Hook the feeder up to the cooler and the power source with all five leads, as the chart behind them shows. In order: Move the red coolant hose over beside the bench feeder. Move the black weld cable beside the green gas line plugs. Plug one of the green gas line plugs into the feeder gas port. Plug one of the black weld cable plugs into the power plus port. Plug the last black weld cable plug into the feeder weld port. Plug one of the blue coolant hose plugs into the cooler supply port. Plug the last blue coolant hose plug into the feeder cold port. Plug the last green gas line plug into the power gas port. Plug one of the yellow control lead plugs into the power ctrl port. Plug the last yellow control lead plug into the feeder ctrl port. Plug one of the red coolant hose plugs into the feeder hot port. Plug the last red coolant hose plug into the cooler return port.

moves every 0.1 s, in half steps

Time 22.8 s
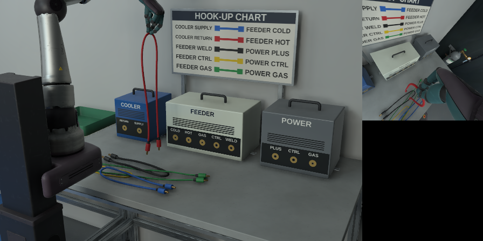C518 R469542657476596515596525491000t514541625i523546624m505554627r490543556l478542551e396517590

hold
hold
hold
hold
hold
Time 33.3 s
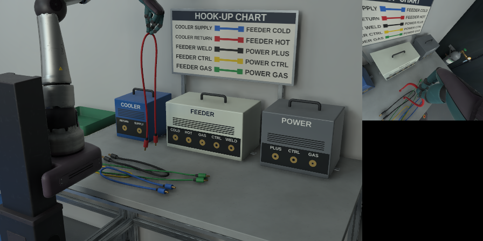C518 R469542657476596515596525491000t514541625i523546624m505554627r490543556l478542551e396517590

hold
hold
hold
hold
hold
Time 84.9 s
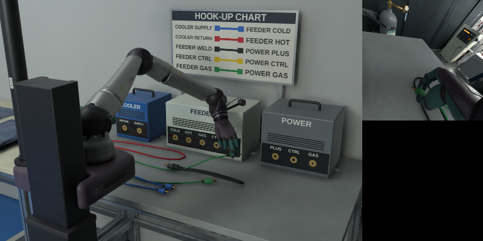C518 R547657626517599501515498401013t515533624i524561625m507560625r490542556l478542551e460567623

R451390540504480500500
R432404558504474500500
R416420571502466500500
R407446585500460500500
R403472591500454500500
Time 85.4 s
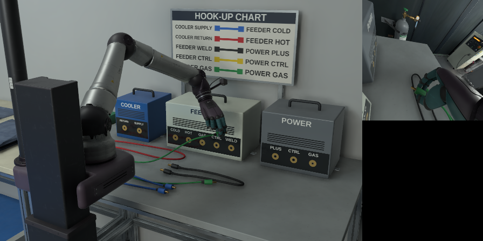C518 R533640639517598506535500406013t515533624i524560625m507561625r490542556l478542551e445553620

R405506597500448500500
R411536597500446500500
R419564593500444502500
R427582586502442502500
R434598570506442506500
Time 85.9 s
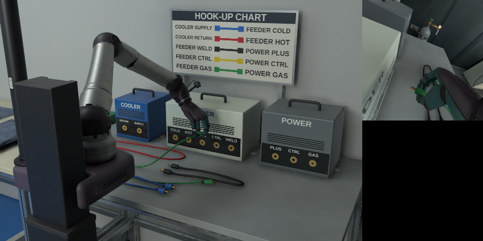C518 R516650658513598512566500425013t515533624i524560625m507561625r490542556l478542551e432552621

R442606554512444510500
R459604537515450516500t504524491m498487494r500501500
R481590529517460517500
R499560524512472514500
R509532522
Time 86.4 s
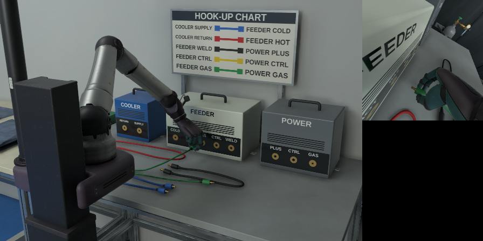C518 R510667666499598522584512448013t515533624i524560625m506560625r490543556l478542551e434555623

R509512516
R506502510
hold
hold
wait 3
R506496506502498500500
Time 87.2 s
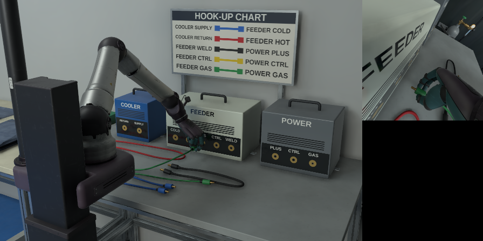C518 R511668668498597523585513449013t515533624i524560625m506560625r490543556l478542551e436557624

R510496514502496500500
R519496527
R523498535e528518507
R523498535
R521498531
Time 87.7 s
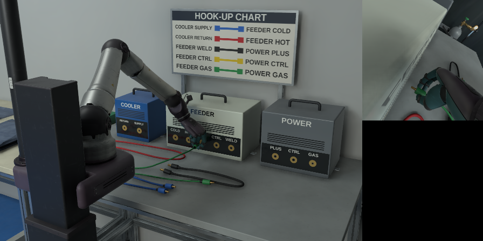C518 R514668673498597523586513451013t515532624i524561625m506560625r490543556l478542551e439559625

R515498524
R513498518
R510498514
R510498514
R510498514
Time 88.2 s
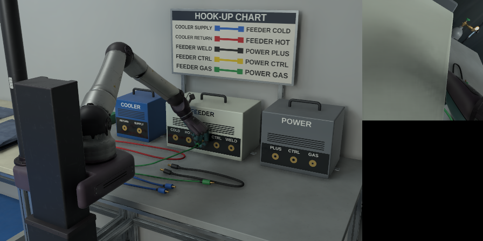C518 R516668678498597523586514451013t516532624i524561625m506560625r490543556l478542551e442562626

R508498512
hold
R506498506
hold
hold
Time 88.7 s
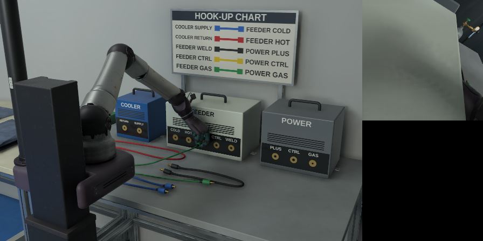C518 R517668679498597523586514451013t515532624i524560625m506560625r490543556l478542551e443563626

hold
R498500496514500486500t502519494i498491497m500491497
R492502492525502473500t501506498i499497499m500497499
R488504488537504463500t500499500i500501500m500501500
R486504486541506459500t501497500i500503500m500503500
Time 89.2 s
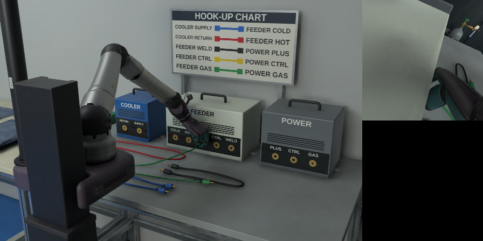C518 R517668679508594532587509451015t515531624i524562626m506561626r490543556l478542551e435563627

R485506484543506457500t500496500i500504500m500504500
R488504486541506459500t500497500
R492498490531504469500i500501500r500499501l500500501
R496494494519502481500r500498503l500499504
Rr500499503l501497504
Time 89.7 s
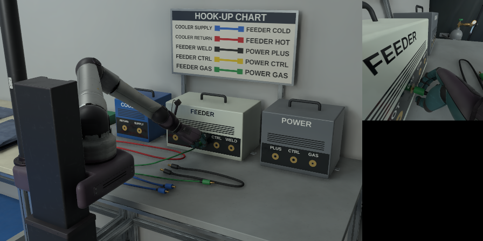C518 R516669678530580552586500449023t515528624i524565626m506565626r490542558l478541552e412577631

Rt500501500r500499506l501499504
Rr500499505l500500503
Rr500500503l500500503
Rr500500502
Rr500500502l501500502
hold
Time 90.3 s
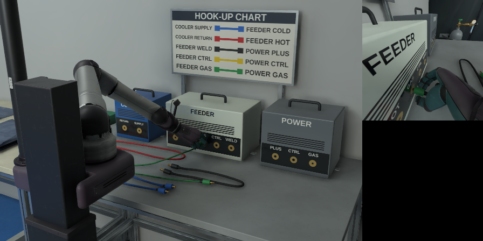C518 R516669678532579553586500449022t515529624i524565626m506565626r490541565l479540559e410578631

hold
Rt500505500i500494500m500494500r500499501l500500501
R500500496
Rt500505500i500494500m500494500
Rt500506498i499496499m500496498
Rt502520493i498490496m500490495r500501498l501500498
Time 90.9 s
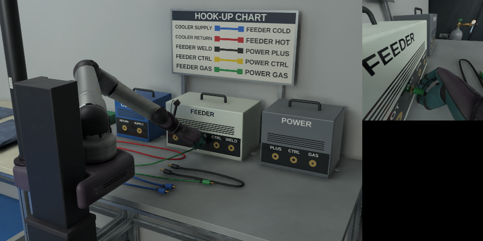C518 R516669678532579553586500449014t515532624i524561626m506561626r490540566l478539560e410578631

Rt504531486i497484493m499484491r500500497
R500500498t504534483i497482492m499482490r500500497l501500497
Rt504534484i497481493r500500497
Rm498482491r500500497l501500498
Rr500500497l500500498
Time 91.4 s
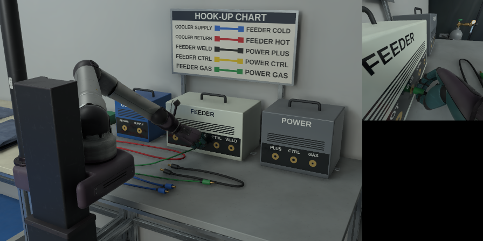C518 R516669678532579553586500449011t516534624i526560626m505560625r490540561l479540556e410578631

Rr500500497l500500498
R502498502498500500500
R504498506496502502500i495482492r500501497l500501498
R504498512496506502500
R507498516498508502500
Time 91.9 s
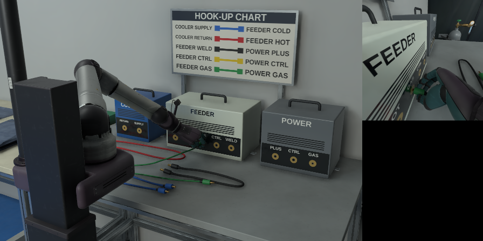C518 R516668678532580551585499447011t514534624i525559625m503560625r490541557l478541553e411578631

R507498518498510502500t505534483r500501499l500501498
R507500522500510500500
R507500524500510500500
R507500524502508500500r499501499
hold
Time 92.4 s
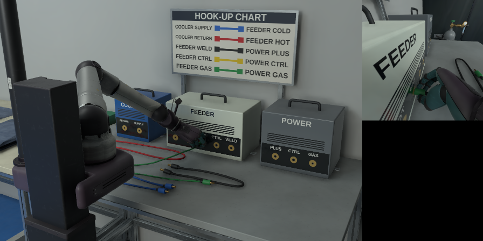C518 R517668680536580548581499441010t512534623i525558625m503561625r490542556l478541551e413579632

hold
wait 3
R505500516
R507500518
hold
R505502516
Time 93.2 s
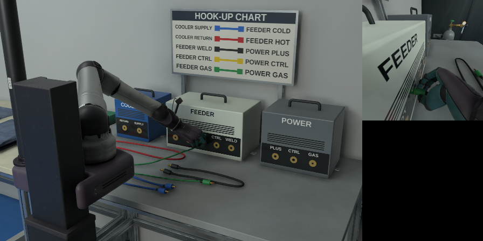C518 R517668680536580547580499440010t511534623i525558625m503561625r490542556l478542551e413579632

R500502504502492500500
R496500492502488500500
R494500490500488500500
hold
R496500492500496500500
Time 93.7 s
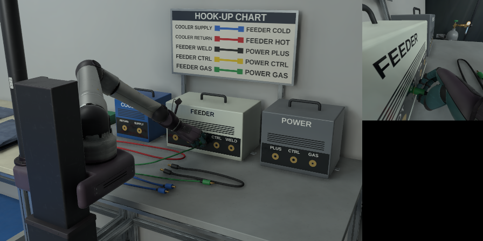C518 R517668679534580549583499445011t514534624i526559625m503561625r490542556l478542551e412578632

Rt505533484r500501500
hold
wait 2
R496494492t501518494i497491497m501491496
R492486486t499500500i500499500m500499500
R487472478t500498500i500502500m500502500
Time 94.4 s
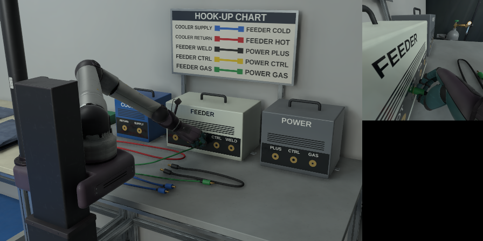C518 R516668679533580550584499445013t514533624i526560626m504562626r490543556l478542551e411578631

R483456467500496502500t500496499i500504499m499503499
R477442455498484502500t500493500i500507500m500506499r500499502l500499501
R474440441494468502500t501495500i499505500m502504500r500500504l501497503
R472450433490452502500t501497501r500499504l501498505
R470466433486438500500i499501500m502500500r500497504
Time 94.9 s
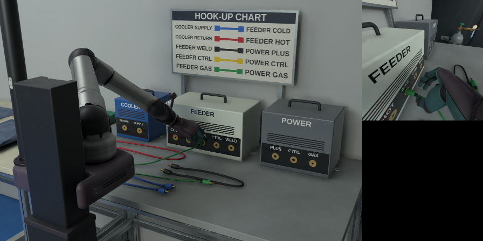C518 R511658671526581552590499457025t515527624i525566625m505567625r490542560l479539554e408564626

R472480435486430500500r500498504l500500502
R472490439484428499500m501500500r500499505l500500502e531444475
R472496443486426498500i499500500r500501503e535460483
R470500445486426496500r500500502l501500502e536474491
R472506447486426496500r500500501e540488501
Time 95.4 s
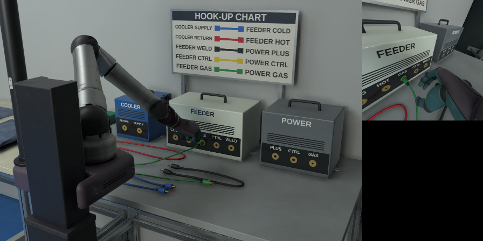C518 R505656659502587550600496503025t515526624i524567625m506567625r490540565l479539558e414554621

R472510449488426494500l500500502
R474516449488426494500
R474522451488426492500l500500501
R476526453490426490500e555534526
R477530455490426490500e557546528
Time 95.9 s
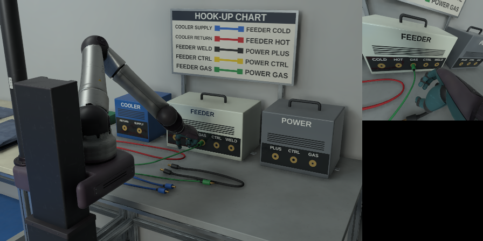C518 R499660650484591538586493551025t515526624i523567625m506567625r490540566l478539559e422556623

R479534459492430490500e555552530
R481534463494434490500e555550526
R485530468496444492500e545546523
R487524474498456494500
R491514482500472496500
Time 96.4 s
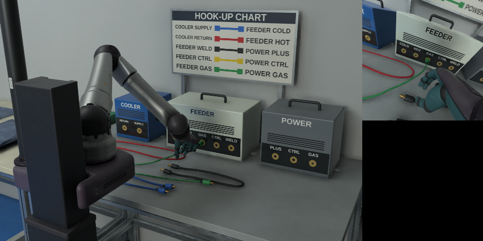C518 R495666643477594525557492582025t515526624i523567625m506567625r490540566l478539559e431565628

R496506490500486498500
hold
hold
hold
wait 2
R490512506496498494500
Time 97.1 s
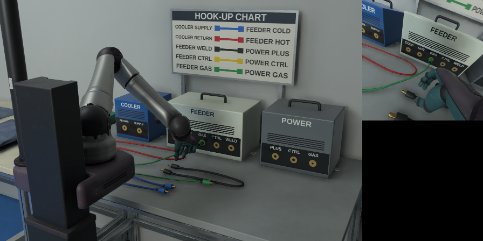C518 R495667642477594524551491585025t515526624i523567625m506567625r490540566l478539559e433566629

R478524513492496490500
R469540519490494486500
R467550519490496486500
R476552515e462540515
R486546508496498494500
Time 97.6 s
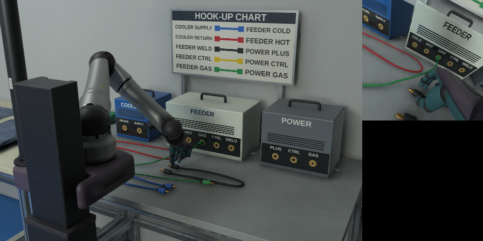C518 R490675645483597517548493587025t515526624i523567625m506567625r490540566l478539559e426570631

R496536502
R500524498
hold
hold
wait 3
R502502498t500505500i500496500m500495500
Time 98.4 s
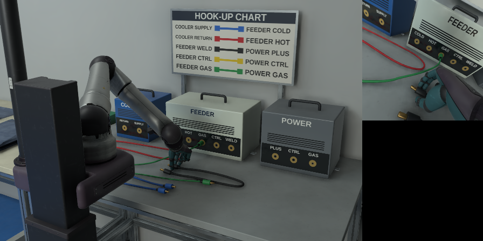C518 R490679645484597516548493588025t515527624i523567625m506567625r490540566l478539559e425575632

hold
Rt500505500i500496500m500495500
Rt500505500i500496500m500495500
Rt499500500i500496500m500497500
Rt500502499i500500499m500499499
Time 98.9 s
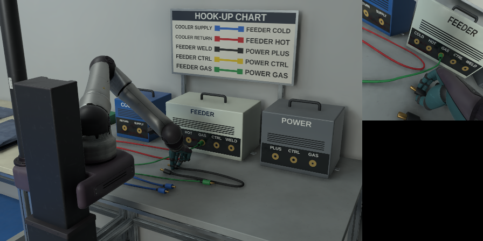C518 R490679645484597517548493588016t515530625i524561626m506561626r490540566l478539559e425575632

Rt501512496i499497498m500495497r500500499l501500499
Rt502521493i499493497m499491496r500500497l501500497
Rt502526491i498489497m499488495
Rt502524491r500500497l501500497
Ri498488496r500500497
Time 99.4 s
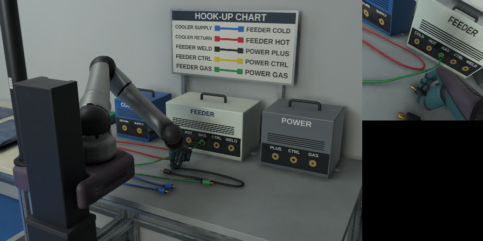C518 R490679645484597517548493588013t516533624i523561625m506560625r490540563l479539556e425575632

Rr500500497l501501498
R502500496r500500497l500500498
Re526470491
Rr500501497l500500498e555438478
Re577418467
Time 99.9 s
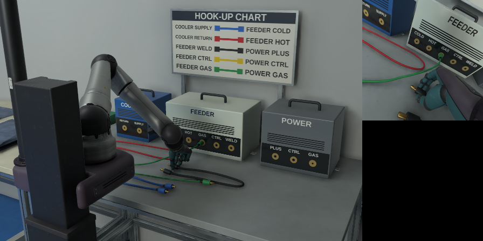C518 R490679645484597517548493588013t516533624i523561625m506560625r490540559l479539553e428571631

Rt501520493i499490497m499490496l500501499e589414457
Rt501522492i499489496m499489495r500501499l500501499e592420451
Rt501523491l500501499e594426447
Rr500501499l500501499e596434443
Rr499501499l500501499e594444439
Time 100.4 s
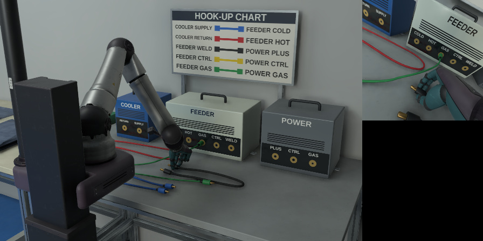C518 R490679645484597517548493587013t515533624i523561625m506560625r490541557l478541551e446556622

Re592452437
R500498496e584458437
R502484496e558460446
R510472496500504500500e530460453
R530460495498510502500t501516495i499492498m500492497r500501499e517462457
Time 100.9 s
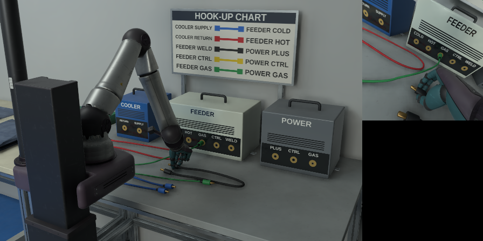C518 R490679645484597517548493587013t515533624i523561625m506561625r490542556l478541551e460547611

R556458492496518506500e519466457
R582460487496526508500
R605464483496534510500i499492497m500491496
R621470478496544508500
R635476476498552506500
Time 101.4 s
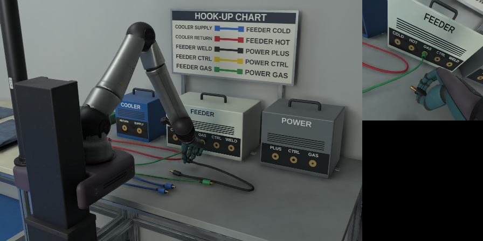C518 R505671643482597517563498578014t515532624i524561625m507561625r490543556l478541551e465542603

R643484473498558504500
R647490471500562502500
R647494469500566500500t502518494e534522499
R647494469500568498500t502520493i498491497m499489495e530528505
R643496469500570498500t502523492i498490497m499488495e526530509
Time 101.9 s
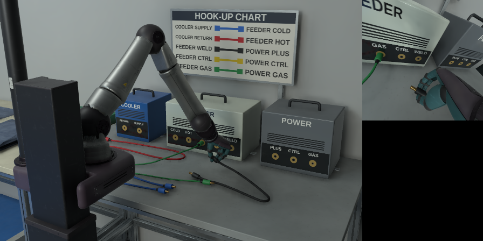C518 R534669638488597523589500546014t515532624i523561625m507561625r490543556l478541551e473544599

R639496467500572498500t503524491i498489496m499488494e528534511
R633496466500572498500e526536513
R627496464500572498500
R621496462500570498500
R613496458498570500500
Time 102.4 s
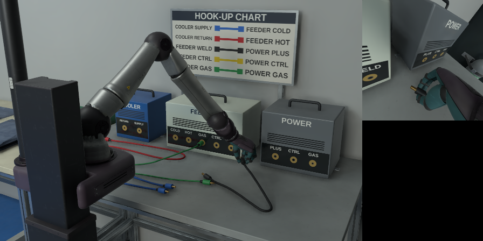C518 R561669632500597526600500500013t515533624i523561625m506561625r490543556l478541551e479551601

R602496449494570500500e530544509
R590494443490568502500e530542507
R573496454486562502500e526544509
R555498470486554504500e524548513
R538500495490538504500
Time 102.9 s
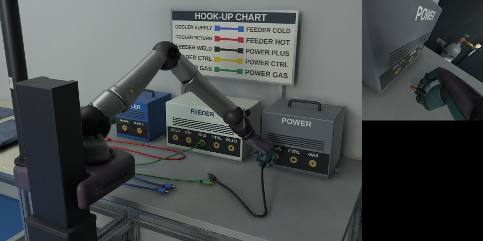C518 R578668623508598518591500457013t515533624i523561625m506561625r490543556l478541551e485559602

R524500511
R514498514t502516495i499493498m499491497
R506498510498502500500
Rm500491496
hold
